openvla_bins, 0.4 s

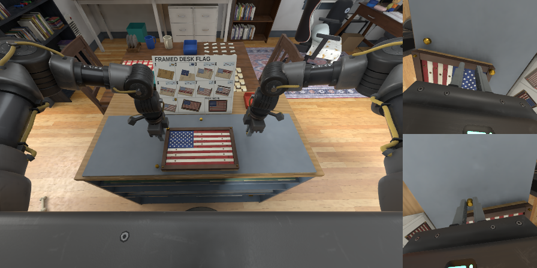R 224 -9 680, 0 55 83, 2 83 -55, 15. L -179 7 662, 0 55 83, -2 -83 55, 26. Base. Head 0 56. Camera 639, 0 -56 -83

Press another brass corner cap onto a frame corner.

100 180 88 128 128 128 0 117 185 94 128 128 128 60 128 128 128 128 128
